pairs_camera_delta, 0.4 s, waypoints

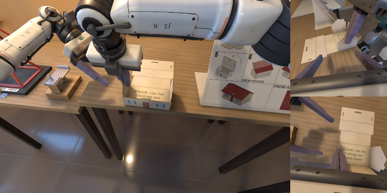R -66 -51 468, 5 35 93, 99 12 -10, 1. L -118 -98 516, 74 60 30, -32 71 -63, 127. Base. Head 2 49. Camera 382, 0 -66 -75

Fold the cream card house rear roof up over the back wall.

R: position x=+0 y=-1 z=-2 rotation rx=+3.3 ry=+0.4 rz=-0.4 grip=-1 | L: position x=+0 y=-1 z=+1 | base forward=+0 left=+0 turn_left=+0.0 | head pan=-0.2 tilt=-0.4
